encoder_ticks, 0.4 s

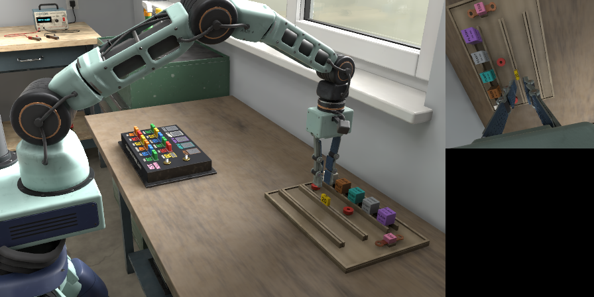R joints 16 56 20 66 -20 62 -85, 655 -67 97, -1 -1 -100, -100 1 1, 21. Torso joints 370. Base. Camera -14 -897 645, 38 83 -41, 91 -42 0
2235,2685,2276,2801,1825,2748,1085,21,370,0,0,2048

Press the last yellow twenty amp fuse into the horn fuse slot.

2238,2714,2270,2779,1816,2737,1070,21,370,0,0,2048
